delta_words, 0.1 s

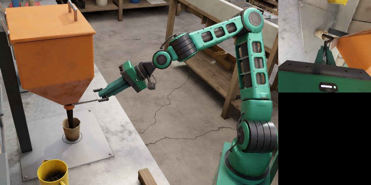R -104 649 917, -81 57 -11, -54 -81 -24, 11. Camera 838, 3 57 82, 100 -6 0

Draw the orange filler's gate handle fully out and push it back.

R right 12 away 5 tipaway 0 close 11
